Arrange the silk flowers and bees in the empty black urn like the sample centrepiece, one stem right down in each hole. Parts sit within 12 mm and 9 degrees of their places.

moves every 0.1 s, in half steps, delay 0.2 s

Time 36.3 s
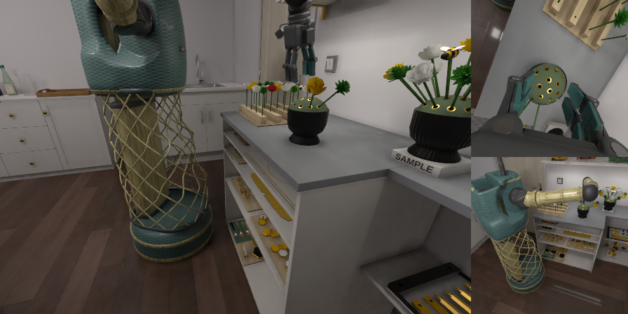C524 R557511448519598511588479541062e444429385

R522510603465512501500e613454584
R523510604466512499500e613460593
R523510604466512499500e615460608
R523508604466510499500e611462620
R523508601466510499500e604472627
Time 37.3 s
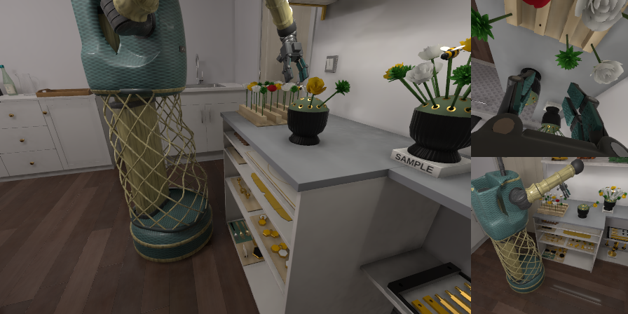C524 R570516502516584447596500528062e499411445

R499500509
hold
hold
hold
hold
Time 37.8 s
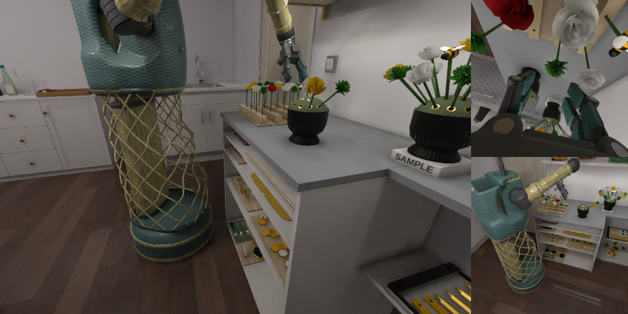C524 R570516506516581444596500527062e502411452

R500518500
R501540498
R503554499
R502554501
R499546502
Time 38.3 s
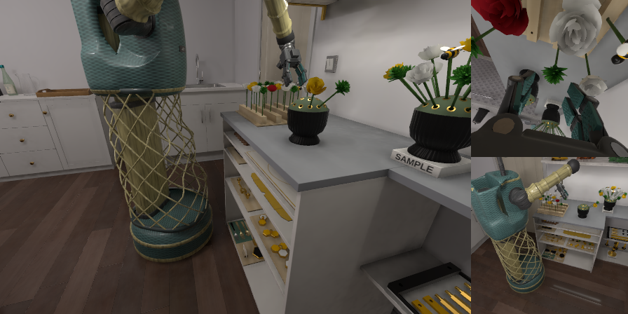C524 R571523506516581444596500527062e504415453

R497536501500500500468
R498522499
R500510500
hold
R499504502
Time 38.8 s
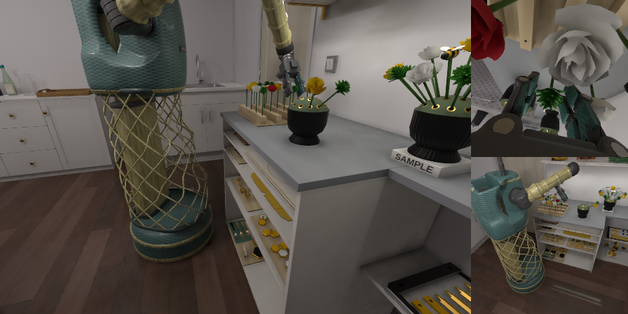C524 R571531506515581443596500527042e507420454

hold
R500506500500500500500
hold
R499506497
R499506497
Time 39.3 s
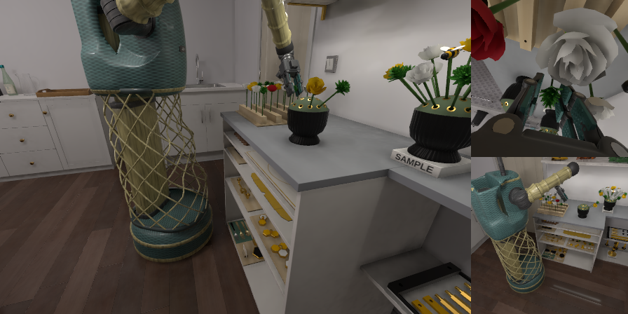C524 R571531507516581443596500527032e507420454

hold
hold
R500478500
R500452500
R501436498
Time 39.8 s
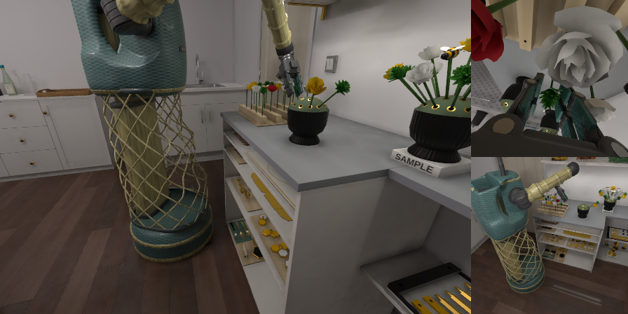C524 R570531506516581443596500527031e507420454

R501440494
R513456477503498506500
R527474458504496514500e485502466
R541488433507494520500
R548494417508492526500
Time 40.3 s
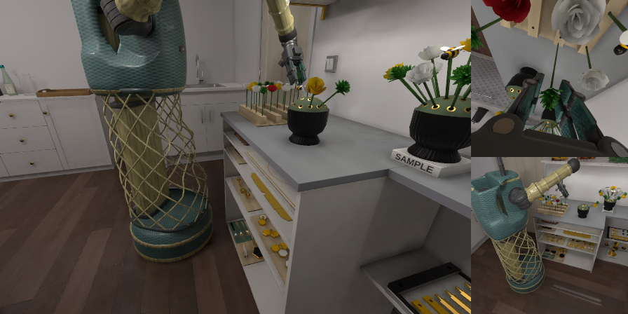C524 R573517501513583445596504529031e502413449

R552496410508490526500
R554496411509490524500
R554496411509490524500
R553496413511490525500
R554496411511490525500
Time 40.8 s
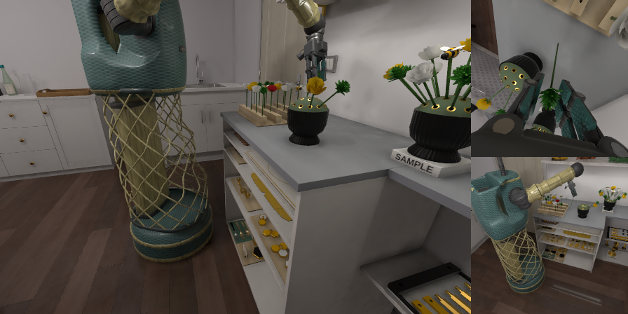C524 R588516477496588453589524538031e499420439

R554496411511488525500
R553496413510488522500
R554494411510488522500
R550492413512488523500
R544490417513486521500
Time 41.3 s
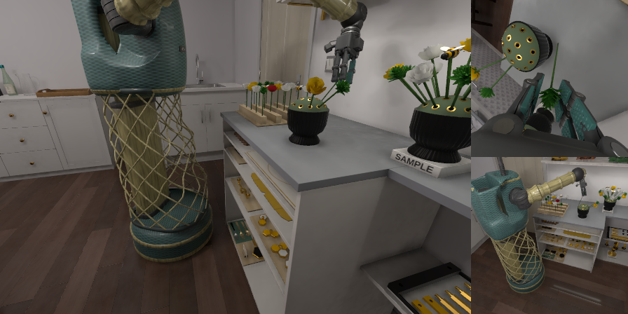C524 R602514452478590462577539550031e503431441

R527486421513486521500
R510480430514486520500
R498478448510486515500
R492480465507490511500
R495486485504494505500
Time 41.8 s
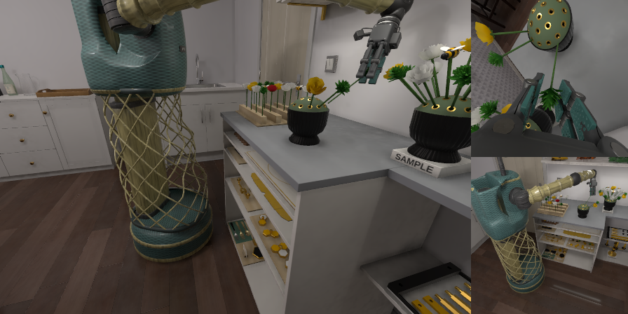C524 R608510431465589472562545564031e509442449

hold
hold
hold
R500504500
R498510499
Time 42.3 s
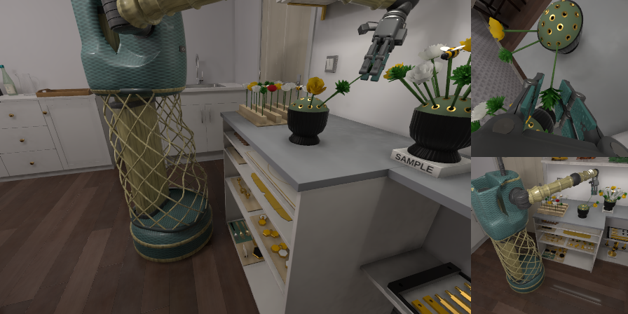C524 R607509429463589472559545567031e509442449

R493518496
R488522497
R483522502
R479520504502502501500
R476522505
